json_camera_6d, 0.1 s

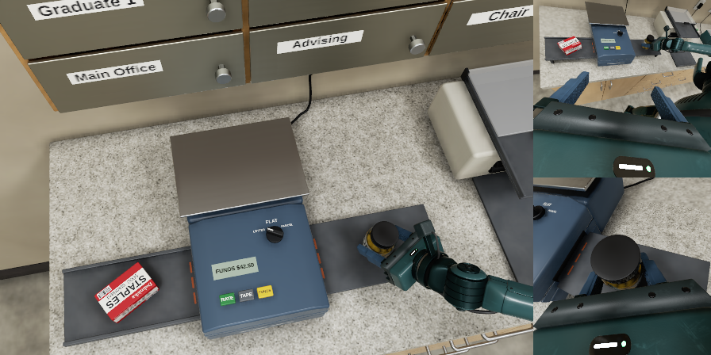R 218 124 962, -53 -27 81, 74 -60 29, 59. L -73 403 477, 21 -42 88, 98 16 -15, 110. Camera 999, 1 -44 -90
{"right": {"position": [0.218, 0.124, 0.962], "rotation": [-0.410, -0.751, -0.518, 0.745, -0.604, 0.285], "gripper": 0.059}, "left": {"position": [-0.073, 0.403, 0.477], "rotation": [0.074, -0.893, -0.444, 0.975, 0.157, -0.154], "gripper": 0.110}}

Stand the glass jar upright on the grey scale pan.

{"right": {"position": [0.220, 0.110, 0.932], "rotation": [-0.406, -0.754, -0.516, 0.750, -0.598, 0.282], "gripper": 0.049}, "left": {"position": [-0.073, 0.404, 0.477], "rotation": [0.074, -0.893, -0.445, 0.975, 0.157, -0.154], "gripper": 0.110}}
